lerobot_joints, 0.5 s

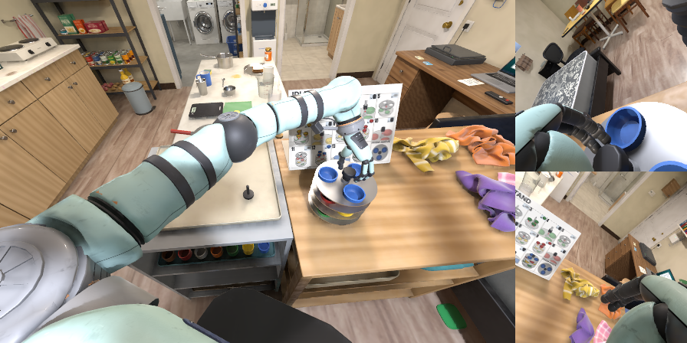R joints 15 138 13 93 156 -85 41, 393 -368 529, 0 0 -100, 100 0 0, 81, tips 13 -10 103, 18 89 104, 3 89 105. L joints 88 12 -63 39 144 -100 -48, 518 -71 179, 0 0 -100, 50 87 0, 41, tips 13 -12 105, 20 -66 105, 5 -66 105. Torso joints 311. Base. Head 22 45. Camera 100 28 579, 61 26 -74, 37 -93 -2
{"right_j1.pos": 15.4, "right_j2.pos": 138.1, "right_j3.pos": 12.6, "right_j4.pos": 92.7, "right_j5.pos": 155.9, "right_j6.pos": -85.0, "right_j7.pos": 41.1, "right_grip.pos": 100, "right_thumb_x.pos": 12.6, "right_thumb_y.pos": -10.3, "right_thumb_z.pos": 103.3, "right_index_x.pos": 17.8, "right_index_y.pos": 89.0, "right_index_z.pos": 104.3, "right_middle_x.pos": 3.4, "right_middle_y.pos": 89.5, "right_middle_z.pos": 105.3, "left_j1.pos": 88.1, "left_j2.pos": 11.9, "left_j3.pos": -62.7, "left_j4.pos": 39.2, "left_j5.pos": 144.4, "left_j6.pos": -100.0, "left_j7.pos": -47.8, "left_grip.pos": 51, "left_thumb_x.pos": 12.5, "left_thumb_y.pos": -12.1, "left_thumb_z.pos": 104.7, "left_index_x.pos": 20.3, "left_index_y.pos": -65.6, "left_index_z.pos": 105.4, "left_middle_x.pos": 4.9, "left_middle_y.pos": -66.5, "left_middle_z.pos": 105.4, "t1.pos": 311.4, "forward.pos": 0.0, "left.pos": 0.0, "turn_left.pos": 0.0, "pan.pos": 21.7, "tilt.pos": 44.8}

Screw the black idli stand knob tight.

{"right_j1.pos": 15.6, "right_j2.pos": 138.1, "right_j3.pos": 12.6, "right_j4.pos": 92.4, "right_j5.pos": 156.2, "right_j6.pos": -85.4, "right_j7.pos": 41.0, "right_grip.pos": 100, "right_thumb_x.pos": 12.6, "right_thumb_y.pos": -10.2, "right_thumb_z.pos": 103.3, "right_index_x.pos": 17.8, "right_index_y.pos": 89.0, "right_index_z.pos": 104.3, "right_middle_x.pos": 3.4, "right_middle_y.pos": 89.4, "right_middle_z.pos": 105.3, "left_j1.pos": 88.5, "left_j2.pos": 28.9, "left_j3.pos": -75.6, "left_j4.pos": 74.3, "left_j5.pos": 116.9, "left_j6.pos": -59.7, "left_j7.pos": -3.2, "left_grip.pos": 51, "left_thumb_x.pos": 12.5, "left_thumb_y.pos": -12.7, "left_thumb_z.pos": 104.7, "left_index_x.pos": 20.2, "left_index_y.pos": -65.9, "left_index_z.pos": 105.4, "left_middle_x.pos": 4.8, "left_middle_y.pos": -67.0, "left_middle_z.pos": 105.3, "t1.pos": 309.6, "forward.pos": 0.0, "left.pos": -0.1, "turn_left.pos": 0.0, "pan.pos": 21.6, "tilt.pos": 44.8}
